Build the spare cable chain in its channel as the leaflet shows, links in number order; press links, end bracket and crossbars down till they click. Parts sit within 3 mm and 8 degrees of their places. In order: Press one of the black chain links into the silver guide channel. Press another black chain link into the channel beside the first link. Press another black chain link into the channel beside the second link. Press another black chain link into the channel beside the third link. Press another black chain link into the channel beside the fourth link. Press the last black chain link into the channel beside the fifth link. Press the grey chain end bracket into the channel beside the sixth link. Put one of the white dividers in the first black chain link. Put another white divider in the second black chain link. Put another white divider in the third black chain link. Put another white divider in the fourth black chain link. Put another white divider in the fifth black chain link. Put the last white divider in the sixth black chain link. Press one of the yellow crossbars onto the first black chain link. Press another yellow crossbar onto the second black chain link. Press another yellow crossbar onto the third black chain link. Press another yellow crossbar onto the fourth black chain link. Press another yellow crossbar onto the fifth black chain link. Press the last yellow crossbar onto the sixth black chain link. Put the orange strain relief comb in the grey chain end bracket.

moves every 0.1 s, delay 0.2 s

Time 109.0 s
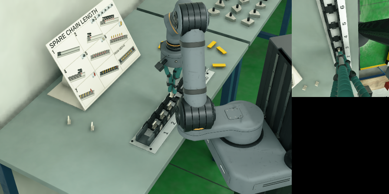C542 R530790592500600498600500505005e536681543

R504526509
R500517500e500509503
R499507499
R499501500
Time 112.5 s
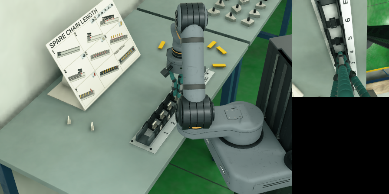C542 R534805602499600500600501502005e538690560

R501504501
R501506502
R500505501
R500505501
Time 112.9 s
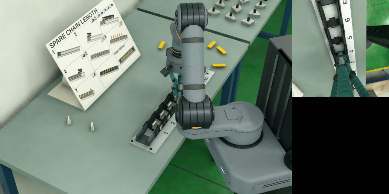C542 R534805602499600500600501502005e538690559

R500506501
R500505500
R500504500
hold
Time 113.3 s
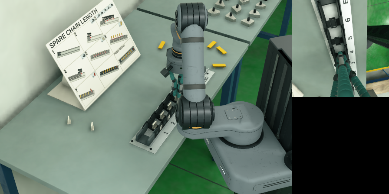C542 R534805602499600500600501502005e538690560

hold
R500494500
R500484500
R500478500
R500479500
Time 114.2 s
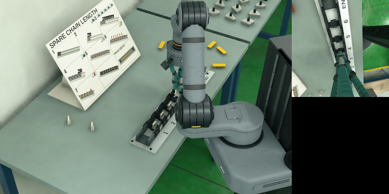C542 R534796602499600500600501502005e538686555

R500507501
R500514501499501500500
R500517499
R499516499
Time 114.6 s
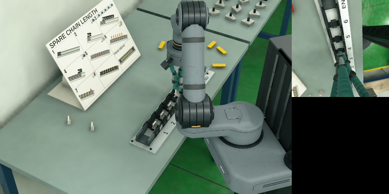C542 R534797602499600500600501502005e538687556

R500513499
R501509501
R501506501
R501504501
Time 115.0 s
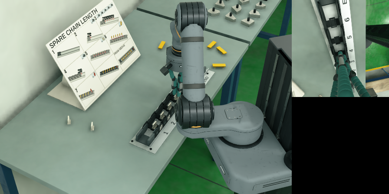C542 R534804602499600499600501501005e538690560

R501504500
R501505500
R500504500
R500503500
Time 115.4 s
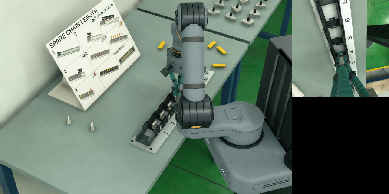C542 R534805602499600499600501501005e538690561

hold
hold
R500503500500500500510
R500503500500500500505
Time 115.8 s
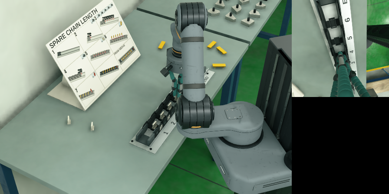C542 R534805602499600499600501501005e538690560

hold
hold
R500492500
R500480500500499500500
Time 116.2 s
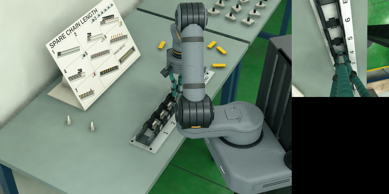C542 R534806602499600499600501501011e538691561

R489472497500498500509
R470471492500495500500
R454477487500493500500
R445487485500492500500
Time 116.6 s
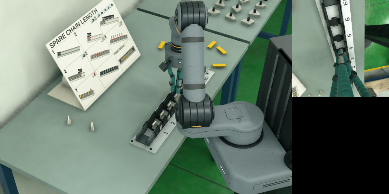C542 R531797601499600500600501503015e537687557

R442495484499491500500
R441499484499490500500
R441501484500489500500
R441502484500489501500
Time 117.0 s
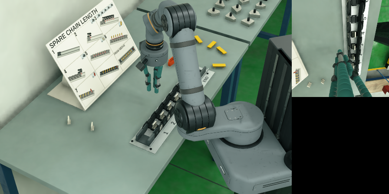C542 R507792595500600499599501516020e527686549

R442503483500489501500
R442505484500488501500
R441505484500488501500
R441505484500489501500
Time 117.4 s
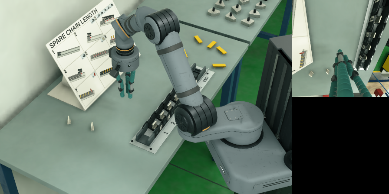C542 R481792587501600499594500533020e515690547

R441506484500490502500
R442506485500490502500
R442507485500490501500
R442508485500491501500
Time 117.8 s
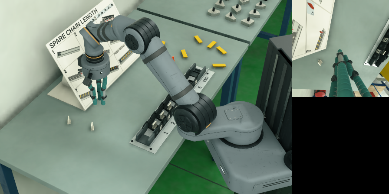C542 R456795580501600499588500548020e500697547

R450510488500493502500
R464510492500495502500
R479508496
R489505499
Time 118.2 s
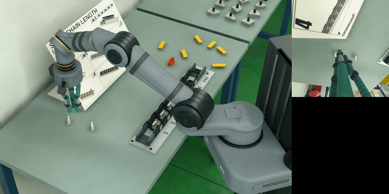C542 R433798573501600499581499558020e485710547

hold
hold
hold
R499500500
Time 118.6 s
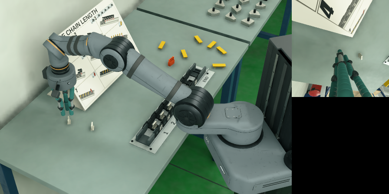C542 R429800572500600499581500559020e481716548

hold
R500500500
R501504500500499500500
R501511499501499500500
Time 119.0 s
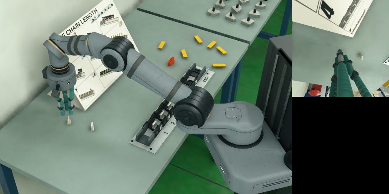C542 R429800572500600499581500559020e481715548

R500516498501499500500
R500516499
R500511501500500500480
R500505501
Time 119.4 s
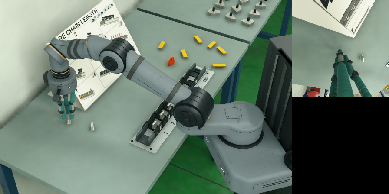C542 R429805572500600500580500560020e481717547

hold
R500500499
hold
hold
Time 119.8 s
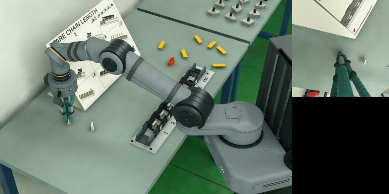C542 R429807572500600500580500560007e480718547

hold
hold
R500493500
R500481500
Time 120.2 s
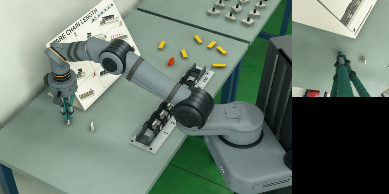C542 R429807572500600500580500560006e480718547

R508469503500502500500
R520461507500504500500
R534463512500506500500e524468497
R545473517499507499500
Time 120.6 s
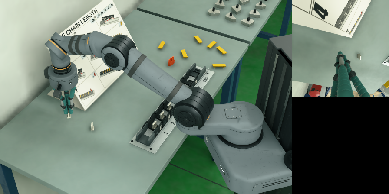C542 R431798573499600501581500559005e482713547

R552484519499508498500
R555491521500508498500
R556494521500509499500
R556496520499509499500
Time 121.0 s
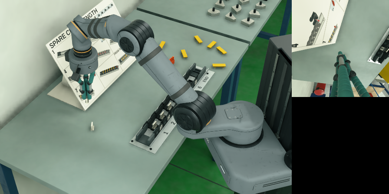C542 R451787581499600500587501550005e495699546

R556498521499510498500
R556500522500510498500
R555501521500510499500
R556501521500510499500
